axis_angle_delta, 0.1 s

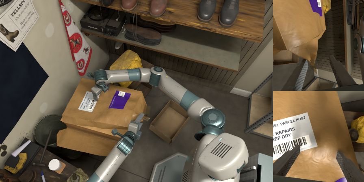R 754 -322 824, 19 -6 -98, -33 -94 -1, 99. L 431 -209 897, -5 -82 -56, 3 -57 82, 58. Camera 290 193 2000, 18 -46 -87, -94 -34 -2

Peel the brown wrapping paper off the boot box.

right position: 0.0 0.1 -1.1; rotation: -0.78 0.62 0.09 0.4; gripper: 9.9
left position: 0.1 5.4 1.1; rotation: 0.12 0.50 -0.86 0.1; gripper: 7.1
